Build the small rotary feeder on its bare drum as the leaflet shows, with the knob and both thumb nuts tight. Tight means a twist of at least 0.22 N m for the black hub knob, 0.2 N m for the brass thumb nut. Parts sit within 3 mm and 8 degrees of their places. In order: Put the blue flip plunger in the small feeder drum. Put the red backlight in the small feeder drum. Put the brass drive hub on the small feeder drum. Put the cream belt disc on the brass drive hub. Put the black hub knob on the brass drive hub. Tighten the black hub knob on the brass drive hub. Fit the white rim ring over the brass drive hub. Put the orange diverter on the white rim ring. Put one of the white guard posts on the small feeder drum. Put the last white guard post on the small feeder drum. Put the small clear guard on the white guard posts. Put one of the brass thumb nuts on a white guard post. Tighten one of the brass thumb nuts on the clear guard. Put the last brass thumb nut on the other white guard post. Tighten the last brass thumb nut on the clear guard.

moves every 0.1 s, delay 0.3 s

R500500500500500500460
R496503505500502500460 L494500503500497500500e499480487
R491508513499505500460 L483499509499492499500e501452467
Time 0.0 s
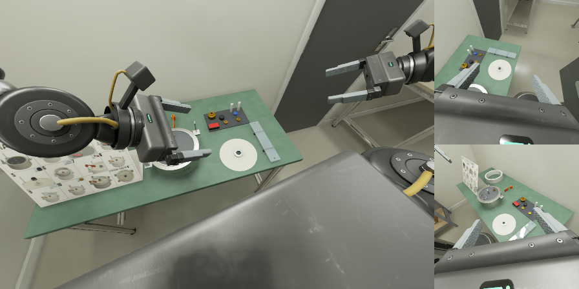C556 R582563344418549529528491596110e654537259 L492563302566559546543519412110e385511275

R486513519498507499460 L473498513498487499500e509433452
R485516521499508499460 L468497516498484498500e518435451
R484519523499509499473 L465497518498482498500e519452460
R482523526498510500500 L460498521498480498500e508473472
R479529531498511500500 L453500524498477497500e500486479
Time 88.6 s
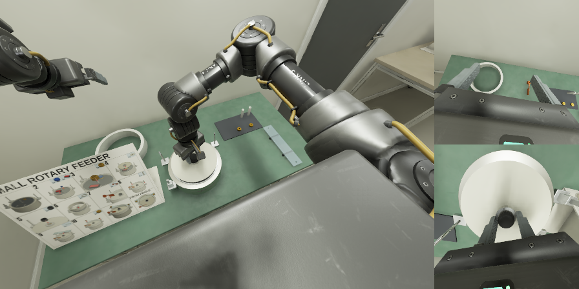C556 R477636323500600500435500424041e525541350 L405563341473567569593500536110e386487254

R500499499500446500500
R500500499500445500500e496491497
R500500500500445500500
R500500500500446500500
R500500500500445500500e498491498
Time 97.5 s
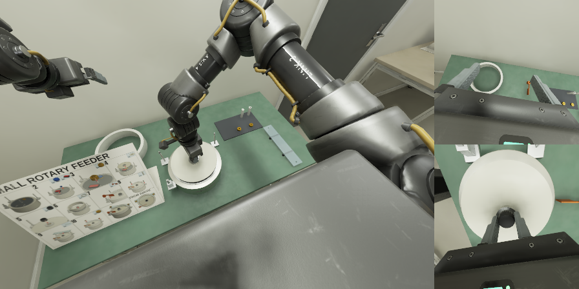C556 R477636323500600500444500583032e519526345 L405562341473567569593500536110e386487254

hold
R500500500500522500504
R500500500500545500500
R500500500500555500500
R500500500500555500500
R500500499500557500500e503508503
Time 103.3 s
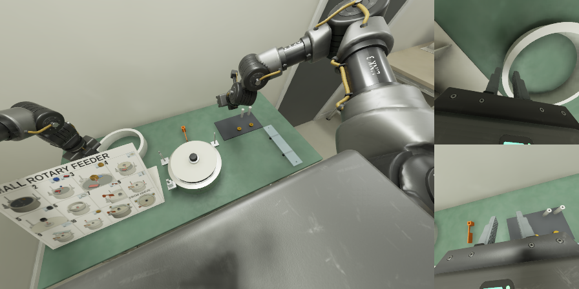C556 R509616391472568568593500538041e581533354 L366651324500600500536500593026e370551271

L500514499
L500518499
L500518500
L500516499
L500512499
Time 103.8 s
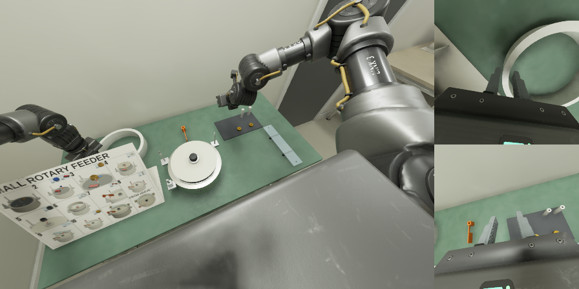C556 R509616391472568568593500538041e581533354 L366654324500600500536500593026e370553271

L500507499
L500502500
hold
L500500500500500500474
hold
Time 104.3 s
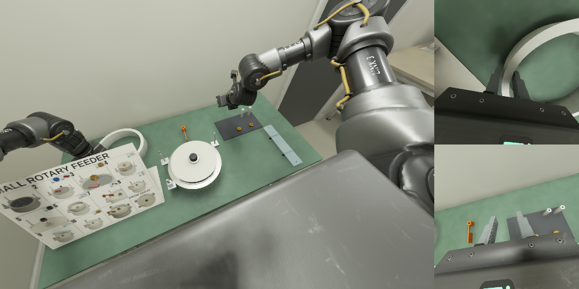C556 R509616391472568568593500538041e581533354 L366661324500600500536500593026e371558272

hold
hold
L500499499
L500497500
L500493500
L500489500
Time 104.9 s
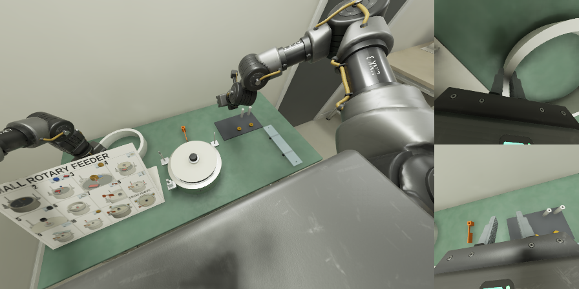C556 R509616391472568568593500538041e581533354 L366661324500600500536500593014e371558272

L500486501
L501485502
L501484501503500499500
L500487500
L500491501
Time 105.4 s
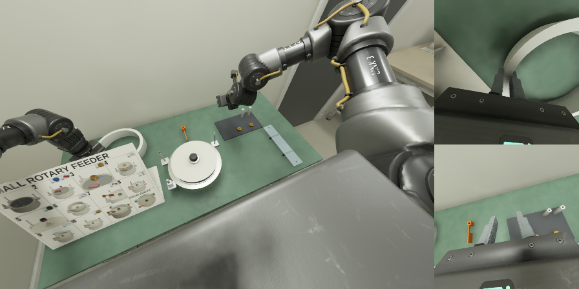C556 R509616391472568568593500538041e581532354 L366658324499600498536502593014e372556272

L501496500
L501497501
L500497501503500499500
hold
hold
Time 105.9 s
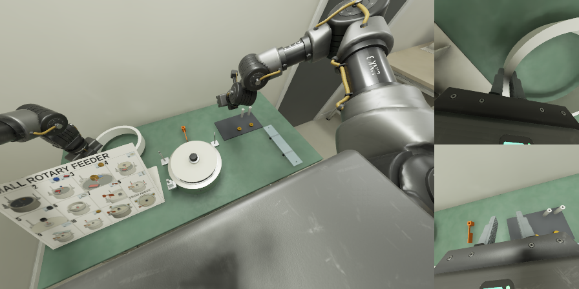C556 R509616391472568568593500538041e581533354 L366654324499600499536501593014e371553271

L504494501
L507489503502502499500
L511482506503503499500
Re500500499 L514478508503503499500e504483505
Re500500499 L518472510502504499500e507480508
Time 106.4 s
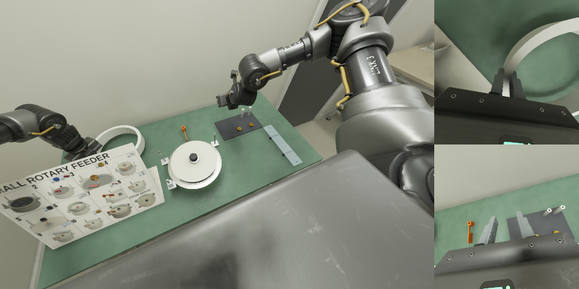C556 R509616391472568568593500538041e581533354 L367653324500600499536501593014e370552271

L523468512502506499500
L527466514503507499500
L531465516502508499500
L534466518502509499500
L536469519502511499500
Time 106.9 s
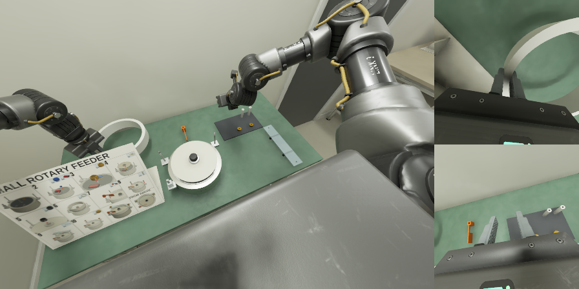C556 R509616391472568568593500538041e581532354 L375642328500600500543500590014e373544274

L538471520502512498500
L538474520502512498500
L539474520502511499500
L540475518502511499500
L542476513502512499500
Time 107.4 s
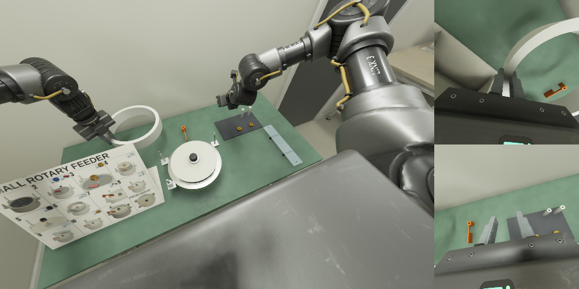C556 R509616391472568568593500538041e581532354 L392626338500600500559500581014e382534281

L544477506502513498500
L544481496502512498500e516484506
L544484486502511498500e510484502
L540489476502510498500
L537493469502509498500
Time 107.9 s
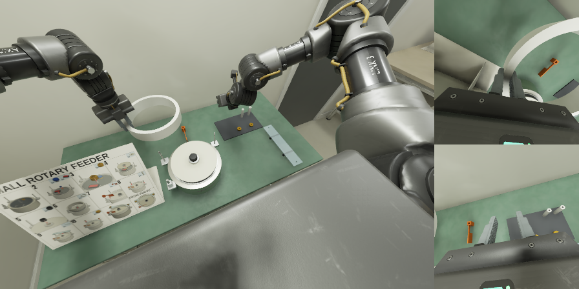C556 R509616391472568568593500538041e581532353 L413614345500600500575500566014e396526289

L534496464501507498500
L532497462500506497500
L531497462500506497500
L531498461501507498500
L529501463501506498500e505498501
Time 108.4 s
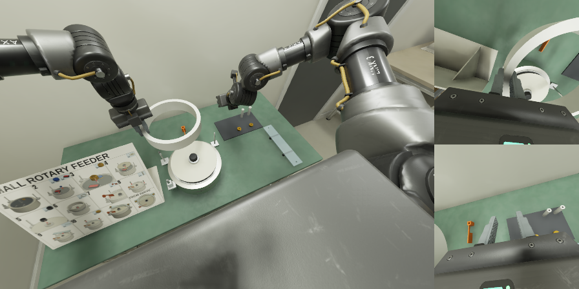C556 R509616391472568568593500538041e581533354 L434610333499600501585500552014e398520288

L527505467500506498500
L519515478
L510526488500502497500
L503529496
L500525499
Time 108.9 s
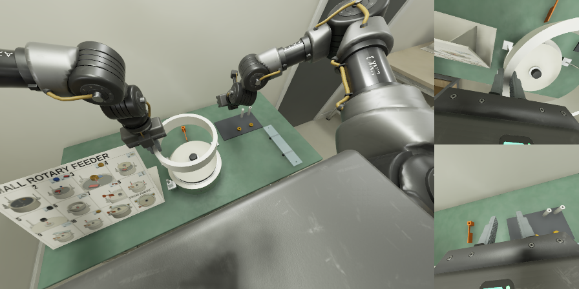C556 R509616391472568568593500538041e581533354 L449611315499600502591500542014e399519288

L500521500
L501517500
L501513499
L501508499
L501503500
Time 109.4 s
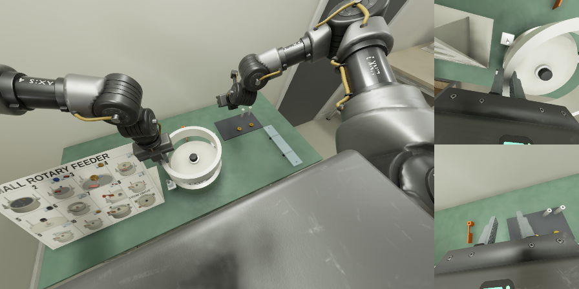C556 R509616391472568568593500538041e581533353 L452625311500600501591500541014e401529292

hold
hold
hold
L500498500500500497500
L500499500
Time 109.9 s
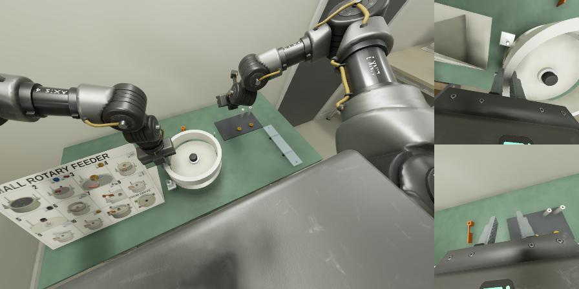C556 R509616391472568568593500538041e581533354 L452630311500600501591500541014e401533293

L500503500
L501507499
L501508499
L501506499
hold
L501500500
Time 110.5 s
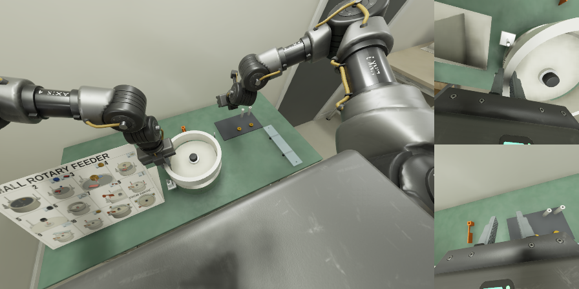C556 R509616391472568568593500538041e581533354 L452632311501600500591499541014e400535293

L501498500501500497500
Le501497500
Le502496500
Le503496501
Le503496501
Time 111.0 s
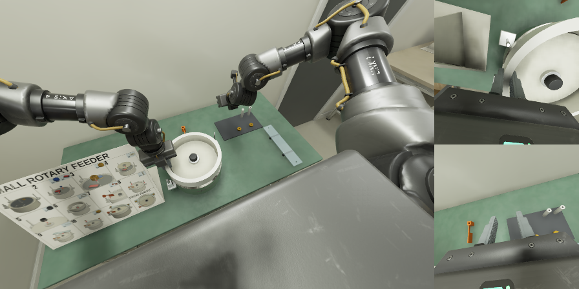C556 R509616391472568568593500538041e581533354 L452634311501600500591499541014e400537293

Le503496501
Le504496501
L501498500e504496501
Le504496501
Le504496501
Le504496501
Le504496501
Le504496501
L501501500e505498501
L501506500e505503501
L502508500e503508501
L501508499e500511499
L500504500e500506499
L500504499e500507499
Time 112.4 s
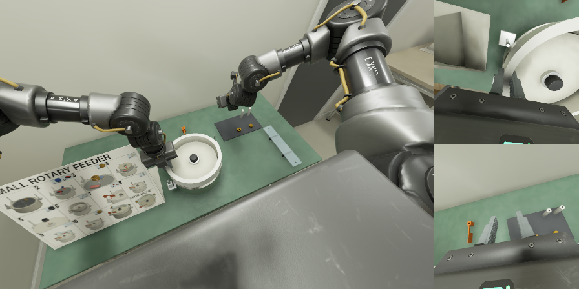C556 R509617391472568568593500538041e581533354 L452636311501600500591499541014e401538294

L500504500e501506499
Le500507500
hold
hold
hold
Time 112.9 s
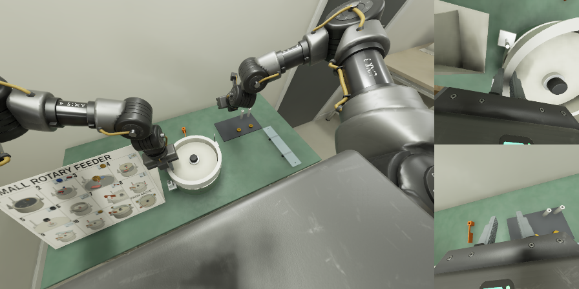C556 R508617391472568568593500538041e580534355 L452639312501600500591499541014e401541295

L500498500
L501491500
L501485500
L502481500
L501482499
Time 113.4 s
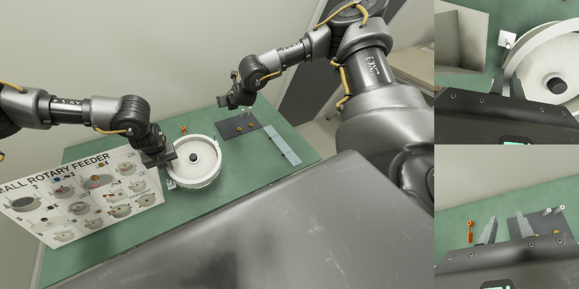C556 R509616391472568568593500538041e581533354 L452638311502600500591498541014e401539294

L501485499501500497500
L500490500
hold
hold
hold
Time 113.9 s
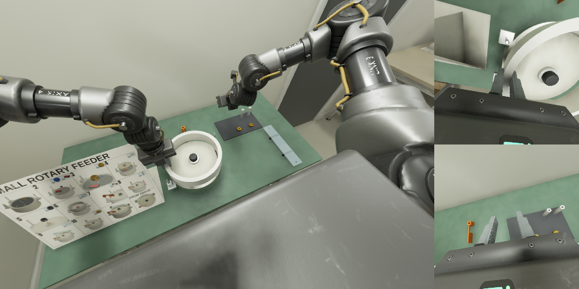C556 R509616391472568568593500538041e580533354 L453631311502600500591498541014e400534293

L501503500500500499500
L500507499
L500510499501500499500
L500509500
L501510500
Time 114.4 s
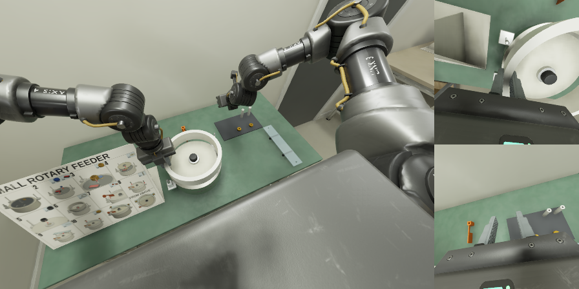C556 R509616391472568568593500538041e581533354 L452631311502600499591498541014e400534293

L501511500
L500507501
L500502501
L501499499
L501499497
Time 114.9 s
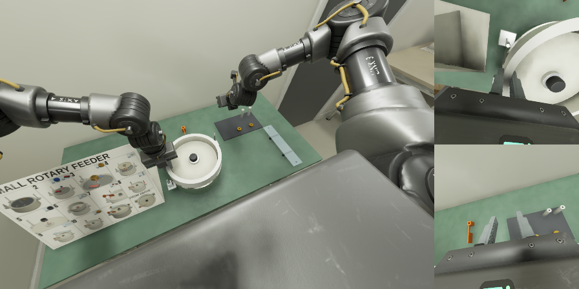C556 R509616391472568568593500538041e581533354 L452637311501600499591499541014e401539294

L502499498
L502498501
L501498502
L499498501
L500499500
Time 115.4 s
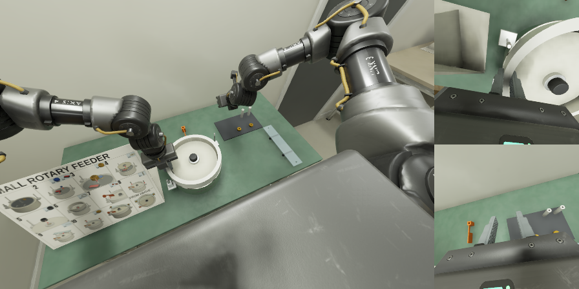C556 R509616391472568568593500538041e581533354 L452638311501600500591499541014e401540294

L501500499
L502501499
L501502500
hold
hold
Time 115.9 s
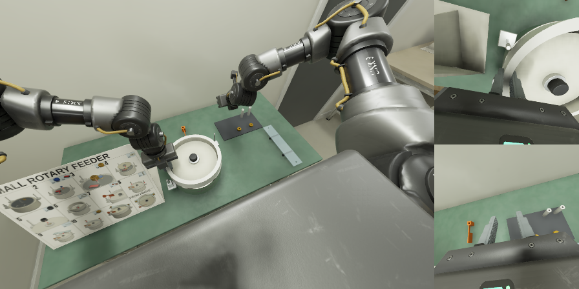C556 R509616391472568568593500538041e581533354 L452639311501600500591499541014e401540294

L501501500499500500513
hold
hold
hold
R494503499499500500490 L500494499
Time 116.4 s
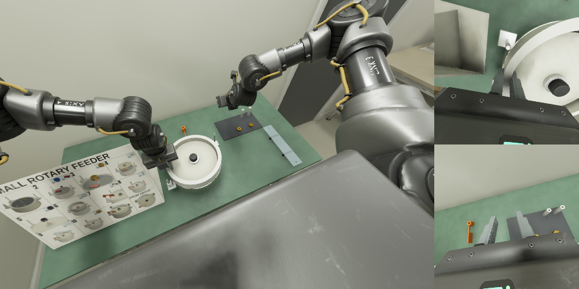C556 R509616391472568568593500538041e581533354 L452639311501600500591499541014e401541295

R484506498497500499500 L500483499
R472512498495501498500 L499470499
R462517499494501497500 L498460500
R455521498493501497500 L499452500
R453522498492501497500 L500448500
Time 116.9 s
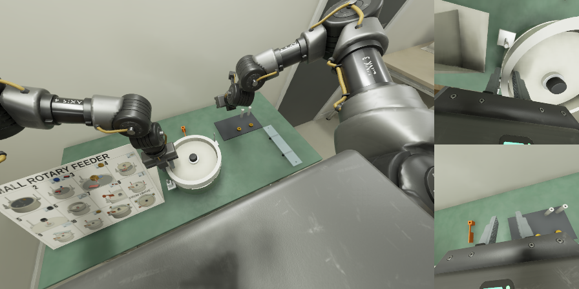C556 R505617390472570566593500538031e577533355 L452636311501600499591499541027e401539294

R454523497492501497500e447512499 L501447500e500458486
R453523497492500497500 L501445500e501455483
R453523497492500497500 L499445499500500500500e504450479
R454522498492501497500 L496446500501500500500e503452476
R457523498493501497500 L487451502503502501500
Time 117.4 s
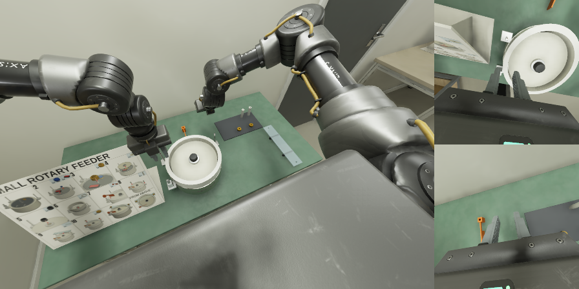C556 R483628389478579557593500536031e550538356 L453611311501600499591499541027e400520289

R463524498494500498500 L474458504507504502500
R471525498495500499500 L460471506511505502500
R476526499496500499500 L451485507514506503500
R481525499 L447494508515507504500
R486520499499500499500 L446498509516507504500
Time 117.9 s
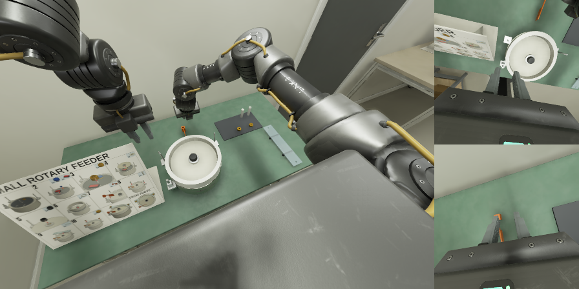C556 R460641388483587545594500535031e524549350 L447585312500600505592498538027e397498276

R492513500499500500500 L446499509516507504500e458512462
R497505500 L447499508516507504500e459516460
R501501500500500500500 L447498508516507504500e459521457
R501499500 L446498508516507504500
L445498508516507504500
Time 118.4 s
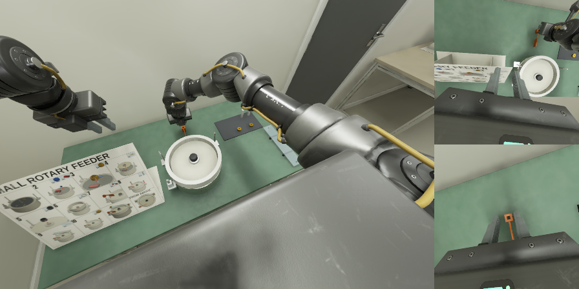C556 R451652388485590541594500535031e514559344 L420580316496595532597495526027e377500257

L445498508517507503500
L449497507516507503500
L454497506514507503500
L463497505512505503500
L473498504509503502500
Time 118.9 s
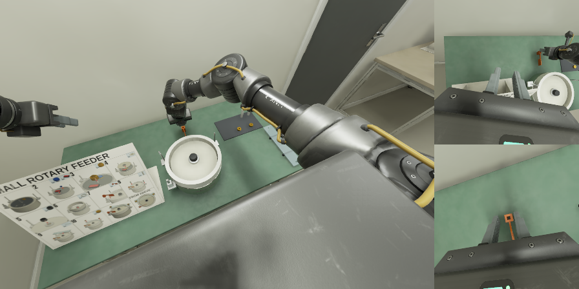C556 R451652388485590541594500535031e513559344 L391579320496581558599497511027e357515232

L484498503506502502500
hold
hold
L501500500
hold
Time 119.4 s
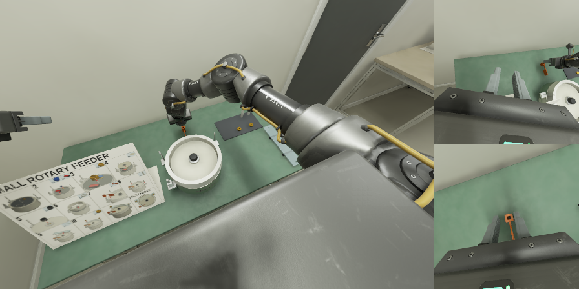C556 R451652388485590541594500535031e514559344 L373578323498569573600500503027e350528216

R500504500
R501511500
R501516500
R501517500
R500517500
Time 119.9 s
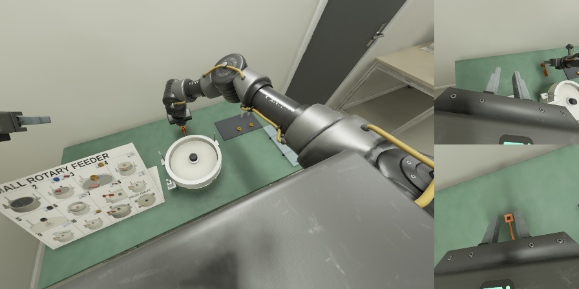C556 R451653388485590541594500535031e513560344 L373578323498568573600500503027e349529216

R500514500
R501510500
hold
hold
R500500500500500500469
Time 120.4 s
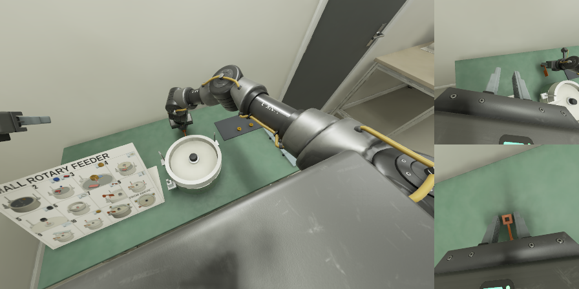C556 R452661388485590541594500535031e512566342 L373578323498568573600500503027e349529215

hold
hold
hold
hold
hold
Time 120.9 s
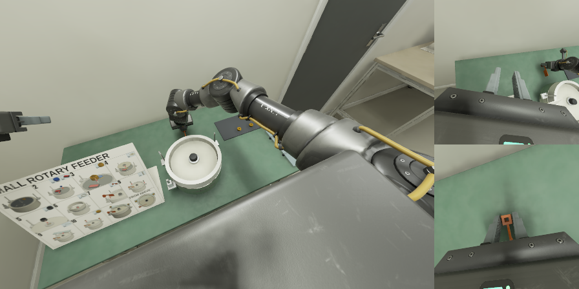C556 R452662388485590541594500535020e512567342 L373578323498568573600500503027e350529216

R500498500
R500491500
R500483500
R500481500
R501484500
R501491500
R500497500
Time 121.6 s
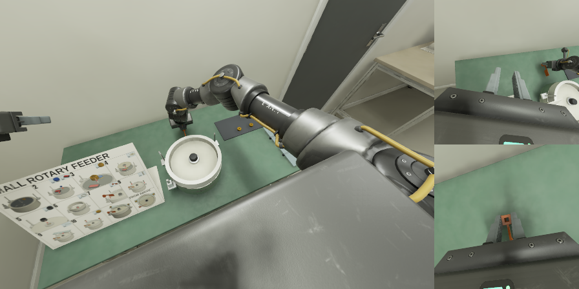C556 R452659388485590541594500535019e513564343 L373578323498568573600500503027e350529215

hold
hold
R500488500
R500475500
R501461500e504468505
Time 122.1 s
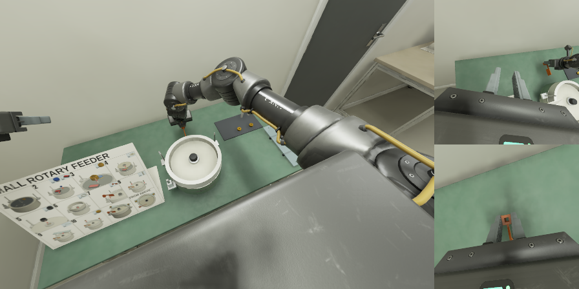C556 R452655388485590541594500535019e513561344 L373578323498568573600500503027e350529215

R501453499e505464505
R501448498500499500500e507463505
R500450492499497500500e511465504
R500454481499490500500e516464505
R500463467500482500500e522467506
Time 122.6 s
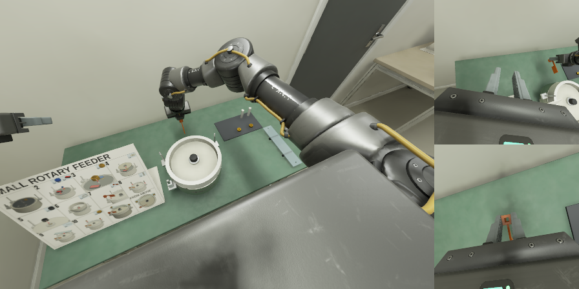C556 R452638388484590541594500535019e515551346 L373579323498568573600500503027e349529216

R500478454500476500500e524475506
R500491446500472500500
R500498444500471500500
R500500443500470501500
R500501443499471501500
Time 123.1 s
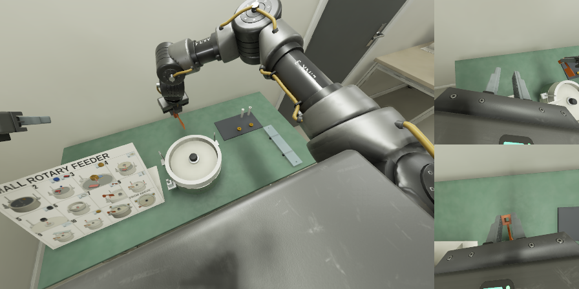C556 R452619372473590536580500560019e525533349 L373578323498568573600500503027e349529216

R501501442499470500500
R501500442499470500500e505497501
R501500442500471501500e501498500
R501500441500471501500e497499499
R501500442499470501500
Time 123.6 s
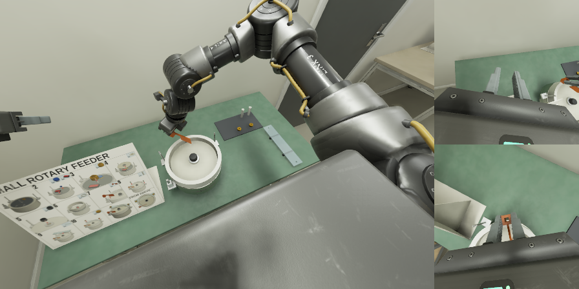C556 R452619342458589518539500592019e532530351 L373578323498568573600500503027e349529215

R502502448499473500500
R502504455499477500500
R501504464499482500500
R501505471500485501500
R502506476500487501500
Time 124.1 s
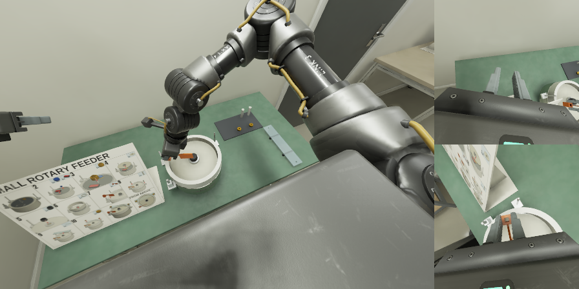C556 R454620314454589495490500599019e531531351 L373579323498568573600500503027e349529216

R502507477499489500500
R501507480499490500500
R501506483500491500500
R501504490
hold
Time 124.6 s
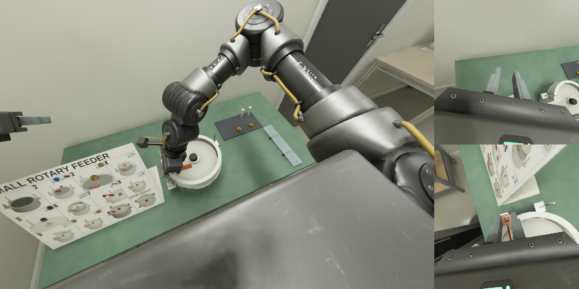C556 R454623299456588483465501594019e526535350 L373579323498568573600500503027e349529216

hold
hold
hold
R500501501
R500503501500499500500
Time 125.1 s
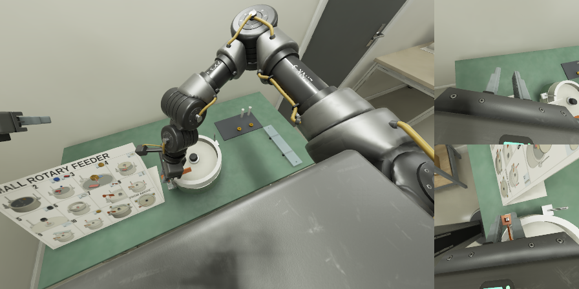C556 R455624296457588481459500591019e524537349 L373579323498568573600500503027e350529216

R500505501
R500505501e498501499
R500505500
R500504500
R501503500
hold
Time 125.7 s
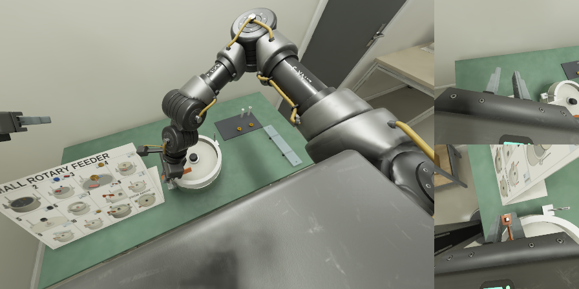C556 R454626296458588480459500591019e524538349 L373578323498568573600500503027e349529215

hold
hold
R500506500
R500511500
R500512500
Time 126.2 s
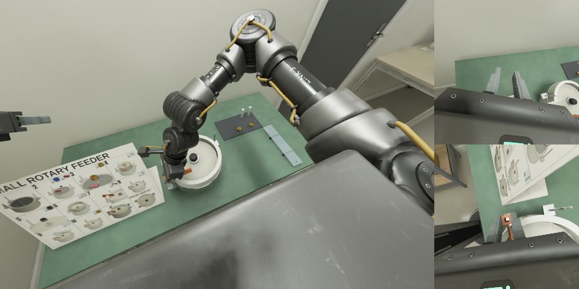C556 R455627296457588480459500591019e524539349 L373578323498568573600500503027e350529215

R500509500
R500505500
hold
hold
R501501500500500500512
